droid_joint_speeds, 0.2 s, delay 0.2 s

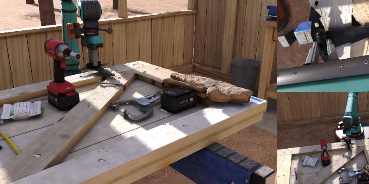R joints 17 14 87 0 79 71, 761 -221 921, 0 0 -100, 100 2 0, 21. Camera 1966 -898 1292, -74 57 -35, 61 79 -2

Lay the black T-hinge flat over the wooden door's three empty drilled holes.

[-0.09, -0.07, 0.10, 0.00, -0.02, 0.09, 1.00]
